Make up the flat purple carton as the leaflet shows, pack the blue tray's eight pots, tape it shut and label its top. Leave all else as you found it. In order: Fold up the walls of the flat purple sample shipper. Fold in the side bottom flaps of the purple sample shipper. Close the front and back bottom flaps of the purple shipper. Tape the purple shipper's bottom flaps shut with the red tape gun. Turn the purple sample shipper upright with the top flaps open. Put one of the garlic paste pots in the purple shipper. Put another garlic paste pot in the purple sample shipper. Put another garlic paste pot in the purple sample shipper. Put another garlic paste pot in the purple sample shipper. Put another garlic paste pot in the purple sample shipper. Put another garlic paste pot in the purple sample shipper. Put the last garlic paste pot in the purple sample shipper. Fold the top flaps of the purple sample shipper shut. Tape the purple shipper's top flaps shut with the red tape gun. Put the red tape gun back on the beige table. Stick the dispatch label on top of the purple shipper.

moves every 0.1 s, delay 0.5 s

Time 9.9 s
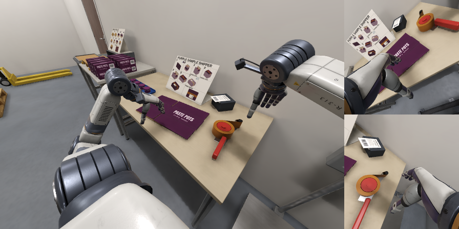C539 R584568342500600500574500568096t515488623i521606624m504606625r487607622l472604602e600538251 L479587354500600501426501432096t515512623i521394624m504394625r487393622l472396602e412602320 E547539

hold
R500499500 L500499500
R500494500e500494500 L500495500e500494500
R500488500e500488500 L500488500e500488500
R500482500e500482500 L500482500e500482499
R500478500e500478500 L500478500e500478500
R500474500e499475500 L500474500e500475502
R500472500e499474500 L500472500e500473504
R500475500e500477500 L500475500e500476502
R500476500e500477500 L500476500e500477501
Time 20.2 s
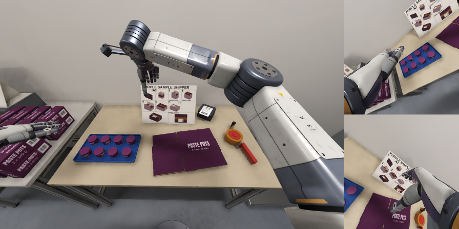C543 R473566367500600500500500600096t515488623i521606624m504606625r487607622l472604602e551537316 L393586298499600501500501400030t560399576i526360602m505347603r483356599l461380589e373600225 E500543

Rt485559464i503515485l491516485
Rt480530482m501508492r498510491l494510489 Lt501500500
Rt487511494m501503497r499505495 Lt499500500
Rt493505498l499503496
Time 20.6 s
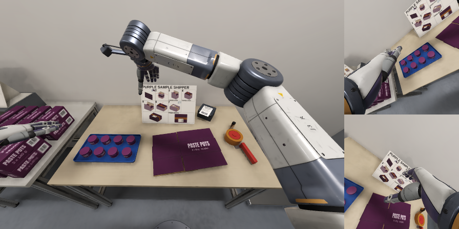C543 R473566367500600500500500600088t553514623i522616620m504617624r487612620l471605602e551537316 L393586298499600501500501400027t555396575i526360601m505347602r483355597l460378586e373600225 E500543

Rl499503497
R499499500499501502500
R497498500498502506500t501499500l499502497
R494496500497503511500t501499500l499502497
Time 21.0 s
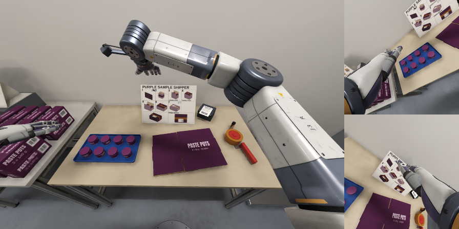C543 R473566367500600500500500600031t563599576i526640602m504652603r483642600l461620589e551537316 L393586298499600501500501400028t557396574i526360601m505347602r483355597l460378585e373600225 E500543

R492494500496504515500t499500500l500500499e508502501
R490491500494505519500t499501500e509501501
R488486500493507523500e511502501
R487481500491509527500e513505501
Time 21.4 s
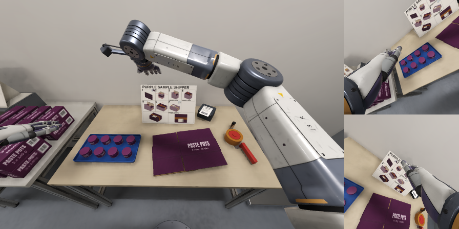C543 R473566367499600500500500600028t556604574i526640601m505654602r483645597l460622587e551537316 L393586298499600501500501400028t556396574i526360601m505347602r483355597l460378585e373600225 E500543

R487477499488510530500e515507501
R486472499485511535500t501500500e515508502
R484470496481511538500e516512502
R480474488475509541500e515519503
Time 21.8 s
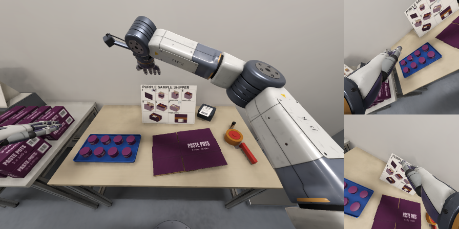C543 R469564366480598495505507600028t556604574i527640601m505654602r483645597l460622585e554538317 L393586298499600501500501400028t556396574i526360601m505347602r483355597l460378585e373600225 E500543

R474481478468506542500t499500500e512527503 Li500497496
R472486471461504542500e511534502
R474486469454503542500e509538501
R482482472449503541500e509541499
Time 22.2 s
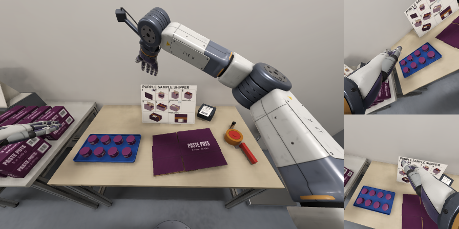C543 R462554366440579486512526596028t556604574i527640601m505654602r483645597l460622585e559540317 L393586298499600501500501400028t556396574i526360601m505347602r483355597l460378585e373600225 E500543

R492479480443503540500t498501500e509542497
R502478489437503540500t501500500e509543495
R512481501433502538500t501500500i500503496e509545492
R520488511429501536500t500500501e509547489
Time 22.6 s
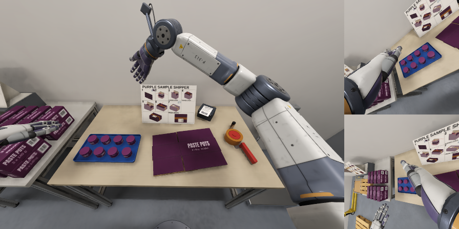C543 R451543358407524471494567574028t557603574i527640601m505654602r483645597l460622585e564550318 L393586298499600501500501400028t556396574i526360601m505347602r483355597l460378585e373600225 E500543

R527499520425499536500t499500500e509548486
R531512527422498535500t501500500
R533529531421497534500t500500499
R533544530421496534500
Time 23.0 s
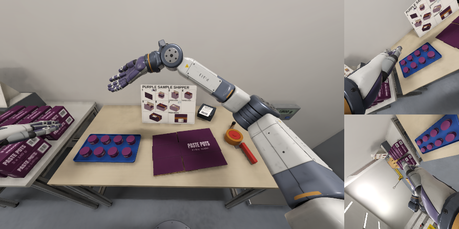C543 R447531350414451489450586511028t555604574i527640601m505654602r483645597l460622585e568566317 L393586298499600501500501400028t556396574i526360601m505347602r483355597l460378585e373600225 E500543

R536557532420497535500t499500500
R546561539423501535500
R565561551427508536500
R583563556430515537500
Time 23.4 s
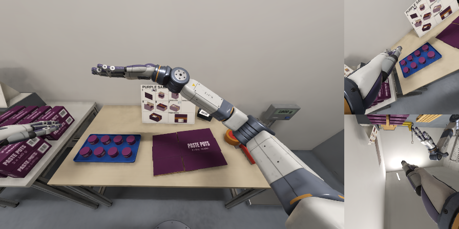C543 R458530360445437555419524447028t556604574i526640601m505654602r483645597l460622585e573584312 L393586298500600501500501400028t556396574i526360601m505347602r483355597l460378585e374601225 E500543

R590567547433518537500
R588570530437518537500
R585572514439519537500
R579567500444519535500
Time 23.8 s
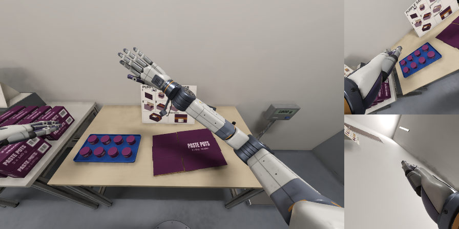C543 R474552375459503591433431472028t555604574i526640601m505654602r483645597l460622585e577600303 L393586298500600501500501400028t556396574i526360601m505347602r483355597l460378585e374601225 E500543

R573561489449519532500e516515476
R566554480453518529500e515513477
R558547472456517527500
R551538467460515525500
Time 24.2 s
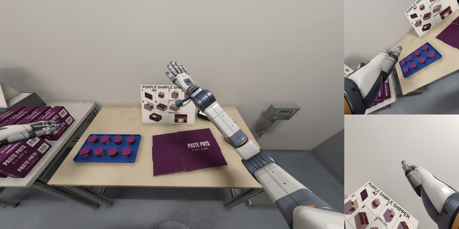C543 R508581393458562566480422560028t555604574i526640601m505654602r483645597l460622585e585609293 L393586298499600501500501400028t556396574i526360601m505347602r483355597l460378585e374601225 E500543

R545531464463514522500
R540523464466512520500
R535517465469511518500e510503484
R530513466473509516500e508503485
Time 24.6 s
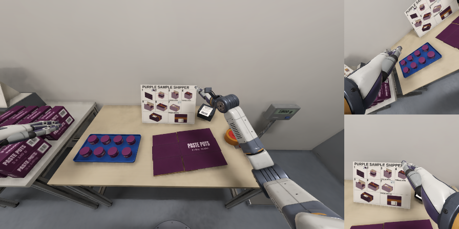C543 R537607388436572528525485596028t555604574i526640601m505654602r483645597l460622585e592615283 L393586298500600501500501400028t556396574i526360601m505347602r483355597l460378585e373600225 E500543

R525509469477507513500e508502486
R522505472481505511500e509501489
R518503477484504509500
R514502481487503507500
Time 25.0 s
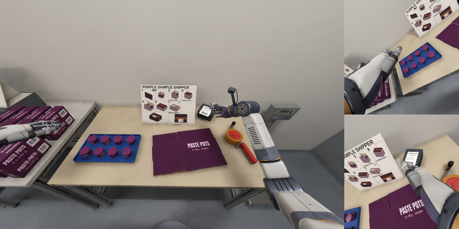C543 R555619373418557508539545581028t555604574i526640601m505654602r483645597l460622585e598617275 L393585298499600501500501400028t556396574i526360601m505347602r483355597l460378585e373600225 E500543

R511500485490502505500
R508500489493501504500
R504500494
R501500498499500501500
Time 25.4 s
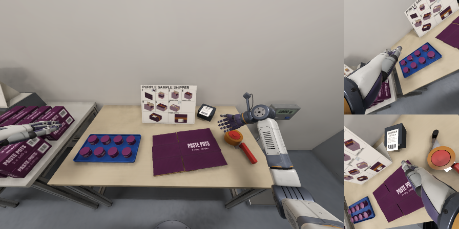C543 R566623360408540502534576556028t555604574i526640601m505654602r483645597l460622585e602619269 L393586298499600501500501400028t556396574i526360601m505347602r483355597l460378585e374601225 E500543

R500500500
hold
hold
L509504505498496496500e496492497
